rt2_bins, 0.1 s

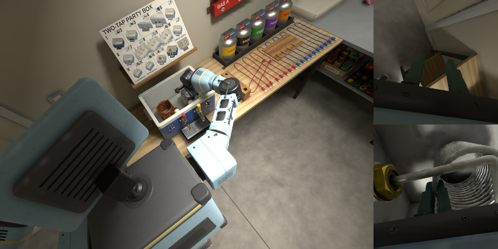R 511 -466 117, 3 -3 -100, 100 -3 3, 7. L 412 408 308, 49 9 -86, 74 -57 36, 38. Base. Camera -145 -154 1079, 46 -15 -87, -56 -81 -16

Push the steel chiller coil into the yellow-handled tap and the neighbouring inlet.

0 128 128 128 128 128 128 254 128 128 128 128 128 128 167 128 128 128
